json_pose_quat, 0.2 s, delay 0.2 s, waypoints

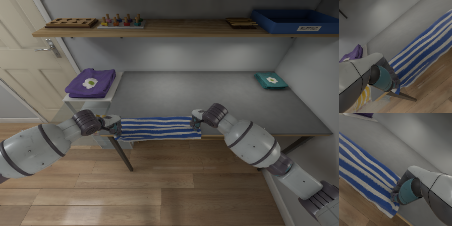R 633 -158 829, -5 0 -100, 99 15 -5, 0, tips 23 48 155, 30 59 154, 10 59 154. L 590 299 831, -6 1 -100, -99 15 6, 0, tips 17 -51 153, 29 -58 153, 3 -61 155. Base. Head 0 49. Camera 163 0 1492, 66 0 -75, 0 -100 0
{"right": {"position": [0.633, -0.158, 0.829], "rotation": [0.018, -0.653, -0.757, 0.017], "gripper": 0.000, "thumb": [0.023, 0.048, 0.155], "index": [0.030, 0.059, 0.154], "middle": [0.010, 0.059, 0.154]}, "left": {"position": [0.590, 0.299, 0.831], "rotation": [0.020, 0.651, -0.758, -0.022], "gripper": 0.000, "thumb": [0.017, -0.051, 0.153], "index": [0.029, -0.058, 0.153], "middle": [0.003, -0.061, 0.155]}, "base": [0.000, 0.000, 0.000], "head": [-0.001, 0.850]}

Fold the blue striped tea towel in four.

{"right": {"position": [0.623, -0.158, 0.829], "rotation": [0.018, -0.653, -0.757, 0.018], "thumb": [0.027, 0.091, 0.134], "index": [0.028, 0.036, 0.142], "middle": [0.007, 0.047, 0.147]}, "left": {"position": [0.586, 0.299, 0.831], "rotation": [0.016, 0.651, -0.759, -0.013], "thumb": [0.026, -0.091, 0.134], "index": [0.028, -0.035, 0.142], "middle": [0.007, -0.049, 0.148]}, "base": [0.000, 0.000, -0.001], "head": [0.000, 0.848]}
